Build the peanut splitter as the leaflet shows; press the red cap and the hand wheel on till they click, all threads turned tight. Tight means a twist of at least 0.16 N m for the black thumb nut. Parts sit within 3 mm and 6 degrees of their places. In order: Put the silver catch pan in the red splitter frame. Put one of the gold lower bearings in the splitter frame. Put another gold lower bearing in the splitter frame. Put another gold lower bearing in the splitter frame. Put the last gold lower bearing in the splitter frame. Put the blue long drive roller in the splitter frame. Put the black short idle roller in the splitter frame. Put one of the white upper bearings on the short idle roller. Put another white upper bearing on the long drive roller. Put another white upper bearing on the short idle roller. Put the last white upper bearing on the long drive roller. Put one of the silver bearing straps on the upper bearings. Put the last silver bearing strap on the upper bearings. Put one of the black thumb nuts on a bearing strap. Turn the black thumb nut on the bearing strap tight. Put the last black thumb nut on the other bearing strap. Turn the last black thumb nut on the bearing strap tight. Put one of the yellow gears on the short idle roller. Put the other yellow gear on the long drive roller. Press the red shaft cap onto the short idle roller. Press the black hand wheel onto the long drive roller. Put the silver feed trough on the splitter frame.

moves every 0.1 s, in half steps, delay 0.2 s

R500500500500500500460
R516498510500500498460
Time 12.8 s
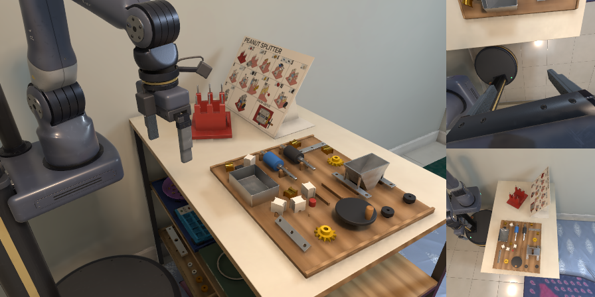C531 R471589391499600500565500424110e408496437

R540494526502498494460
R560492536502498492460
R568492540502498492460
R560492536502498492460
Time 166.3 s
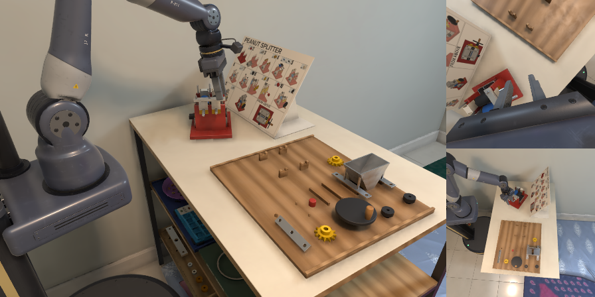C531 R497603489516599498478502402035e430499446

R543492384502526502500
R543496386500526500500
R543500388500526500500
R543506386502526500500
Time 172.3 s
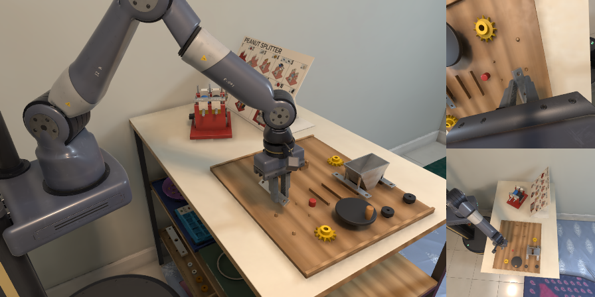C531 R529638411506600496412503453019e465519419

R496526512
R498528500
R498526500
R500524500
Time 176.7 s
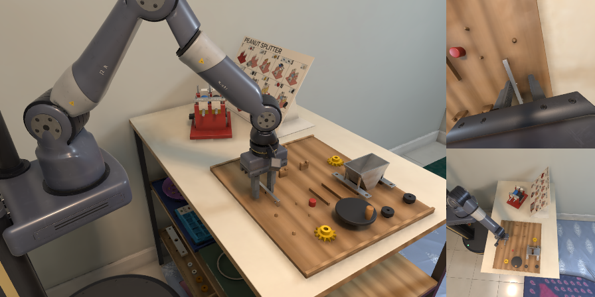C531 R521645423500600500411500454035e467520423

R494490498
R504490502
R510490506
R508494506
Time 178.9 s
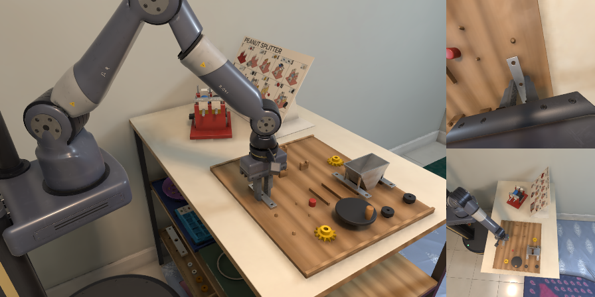C531 R521647423500600500411500454019e468521423

R482410550500486500500
R480406562500484500500
R478408568500482502500
R474414574500480502500
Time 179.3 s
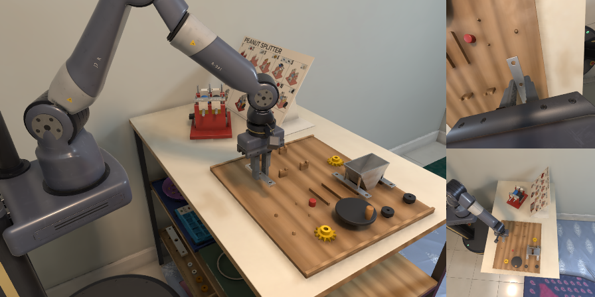C531 R519631429501600500414501449019e458512427

R473420582500480500500
R471432590500478500500
R469444596502474502500
R467458602502472502500
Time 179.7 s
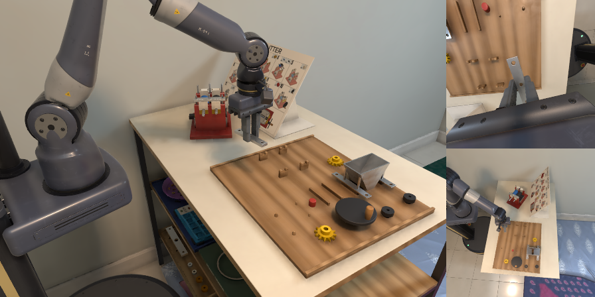C531 R514612446501600499423500437019e445504433

R467468608502472500500
R467476608500472500500
R465482608500472500500
R465488610502472500500
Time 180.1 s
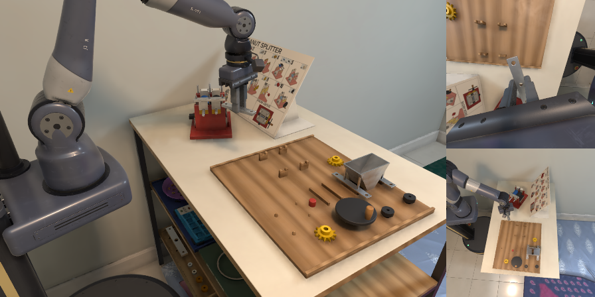C531 R507602468500600500437500422019e438501440

R465494610502472502500
R465502612502470502500
R465506612502470500500
R465508610502472500500
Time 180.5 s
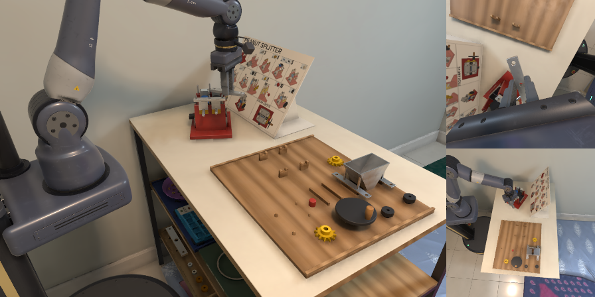C531 R500599493500600499455499411019e437503449

R467508610500472500500
R467510610500472500500
R467510608502472500500
R467510604502472500500
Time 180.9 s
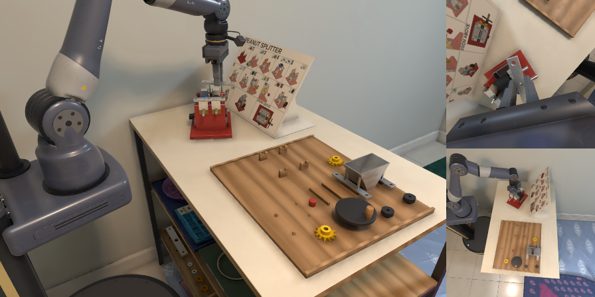C531 R492601518500600499477499403019e437508462

R469514596502474500500
R478524568502482500500
R488532536502490500500
R496522512
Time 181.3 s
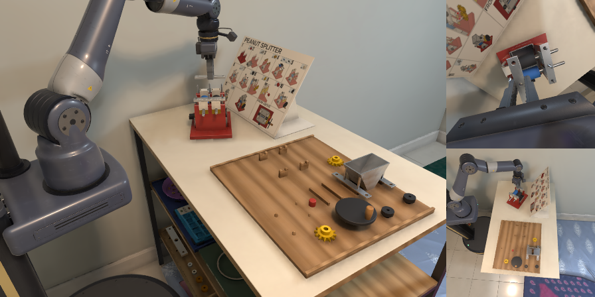C531 R485604541500600499497499400019e438517476

R498506502
hold
R500498496
hold
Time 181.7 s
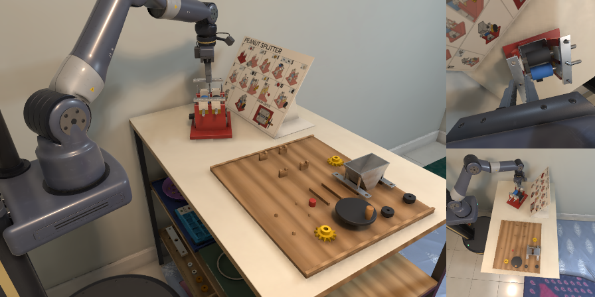C531 R483609546500600500502500400019e439521480

hold
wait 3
R500498494
hold
R500496496
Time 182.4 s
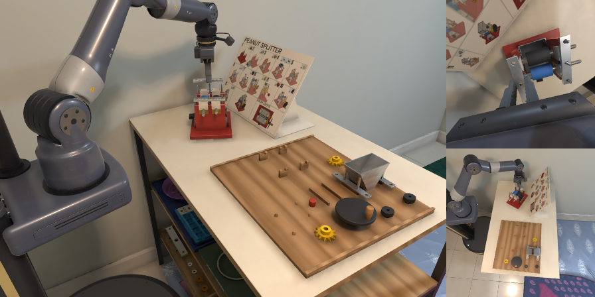C531 R483609546500600500502500400019e439521479

hold
hold
R504504500
R508510500498500498500
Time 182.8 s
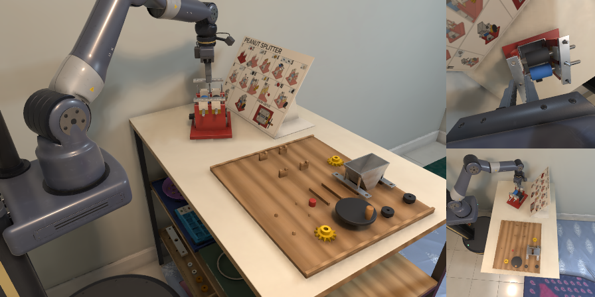C531 R483609546500600500502500400019e439520479

hold
R500500498
hold
hold
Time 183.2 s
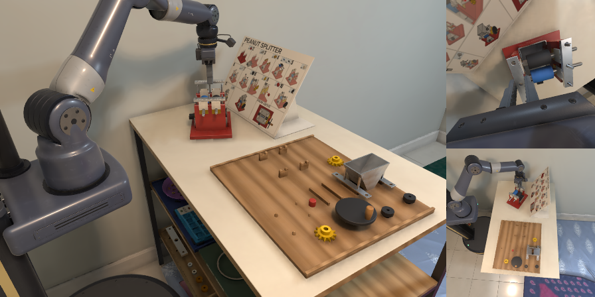C531 R484611546501600499502499400019e439522480

hold
R500504498
R500512498
R498514496502500502500
R498514496
R500514498
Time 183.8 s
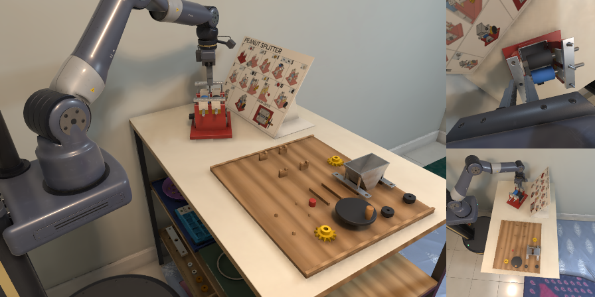C531 R484613546501600499502499400019e440522481

R500514498
R500514498
R500512498
R500508498
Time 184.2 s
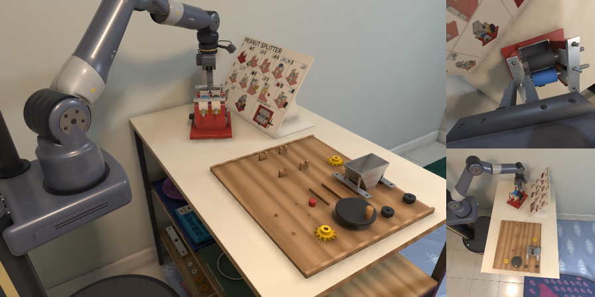C531 R484616546500600500502500400019e440523481

hold
hold
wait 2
R500500496500500500513
hold
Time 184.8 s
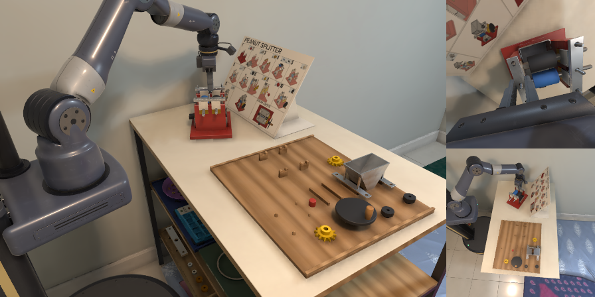C531 R484618546500600500502500400019e441524482

hold
hold
R498486498
R498466498
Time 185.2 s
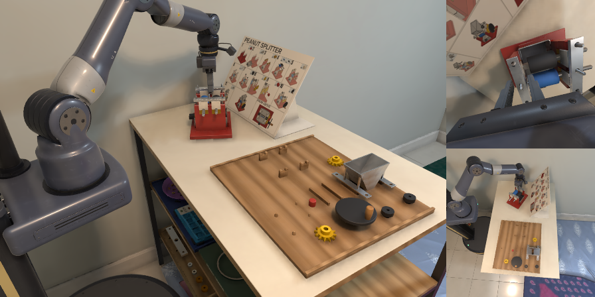C531 R484618546500600500502500400032e441524482

R498452498
R500448496
R500458496
hold
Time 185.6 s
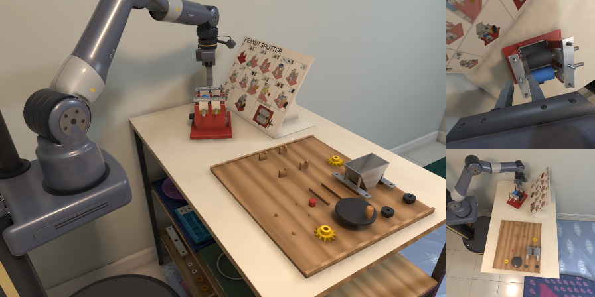C531 R484611546500600500502500400032e440522480

hold
R500498498
hold
B499497500
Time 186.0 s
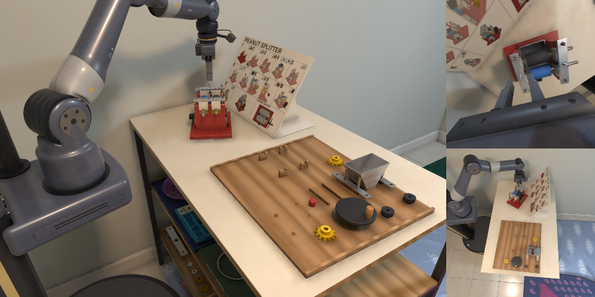C531 R484607546500600500502500400032e439521479

B498489500
B496477500
R502498494500500500500 B493465500
B491455500
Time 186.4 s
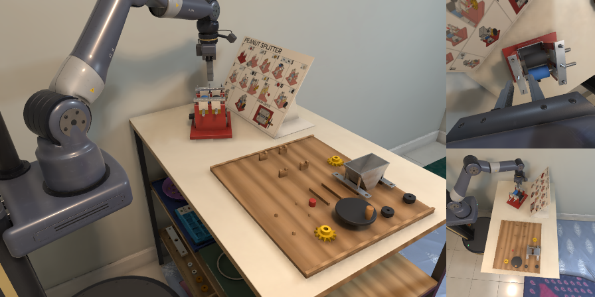C531 R486607544500600500502500400032e440521477

B489447500
B488442500
B488439500
B488438500
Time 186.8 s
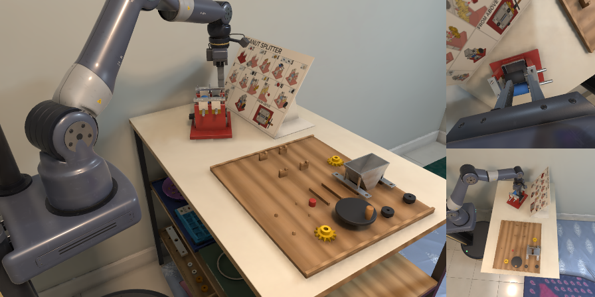C531 R496607525500600499502499400032e449521460

B488440500
B489445500
B490452500
B492461500
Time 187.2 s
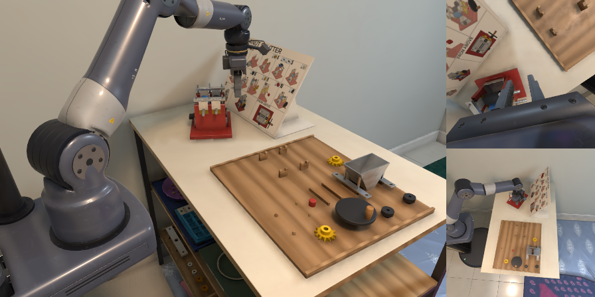C531 R509607501500600499502499400032e462521437

B494472500
B497484500
hold
hold
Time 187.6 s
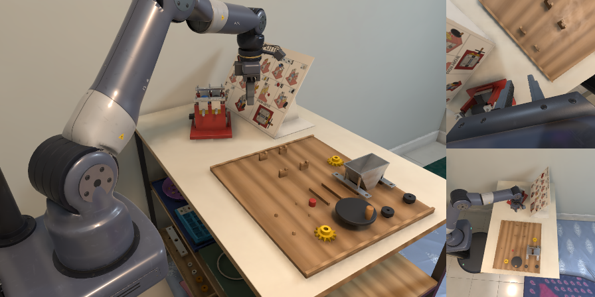C531 R517607486500600500502500400032e471521421

hold
hold
R520504474500502500510
R542510450500506500500
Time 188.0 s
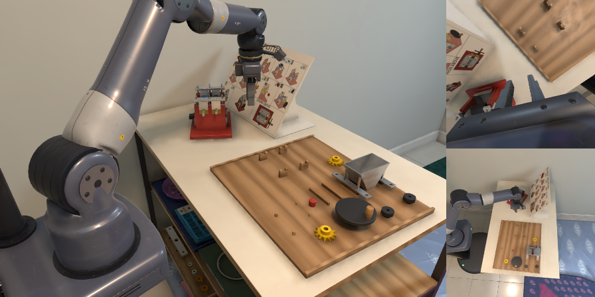C531 R517607487500600499502499400032e472521420

R560514430500508500500
R570518420502510500500
R575520414502510500500
R577520412500510498500
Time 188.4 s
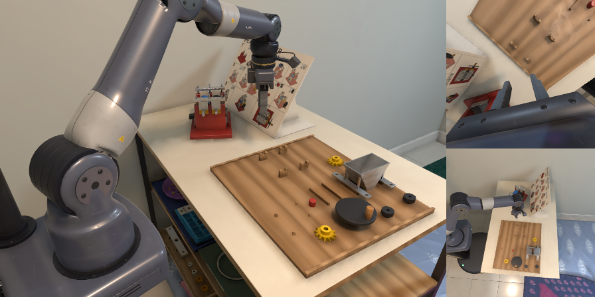C531 R527610475500600499497499400042e475520416

R577518414500510498500
R577520412500510500500
R577520410500508500500
R577520412500508500500
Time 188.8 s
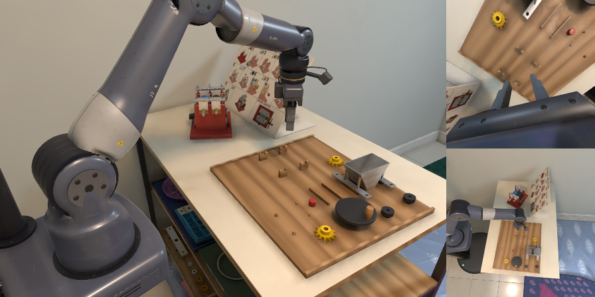C531 R545614457500600500489500401042e484520408

R577520412500510498500
R577520414498510498500
R577520414498508500500
R577520412500510500500
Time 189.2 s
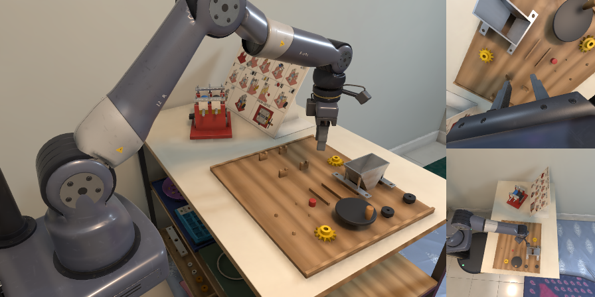C531 R562619438500600500482500402042e493523400

R575518414500510498500
R575518414500510498500
R577522414500510500500
R573526418500508500500
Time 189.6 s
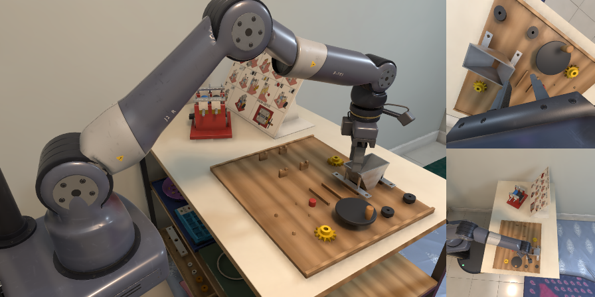C531 R579624419500600500475500403042e504531392

R554538436500506498500
R536550456500504498500
R520552478500502498500
R508546492
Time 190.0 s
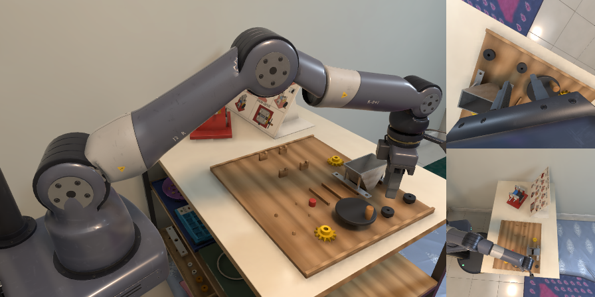C531 R593632403500600500470500405042e514544384

R500524498
hold
hold
hold
